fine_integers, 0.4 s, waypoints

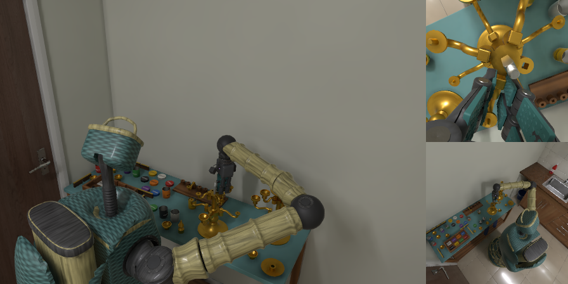R 608 -42 232, -1 1 -100, 46 89 1, 13. Camera -463 -869 1174, 68 57 -46, 66 -75 4
60782,-4200,23188,-7405,-30407,-163,1310

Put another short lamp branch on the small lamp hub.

60801,-4240,23067,-7408,-30412,-159,2810
